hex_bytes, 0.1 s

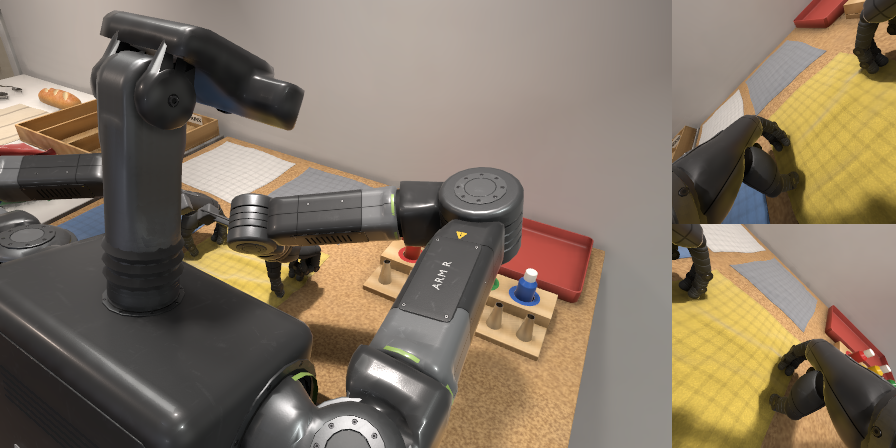R -71 564 640, 0 100 1, 45 -1 89, 38, tips 15 21 124, 23 75 125, 6 73 125, -10 40 66, -21 39 59. L -244 564 750, 1 100 1, -62 1 -78, 41, tips 15 -19 124, 23 -75 125, 6 -74 125, -10 -40 66, -21 -39 59. Base. Camera 1380, 2 56 83, 100 -3 0

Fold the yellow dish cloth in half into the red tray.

8008008008008008008E07FC7DE7FA8008008008008008008008008008008008008008008008008008009B9800800800800800800800800800800800800800800800800800800
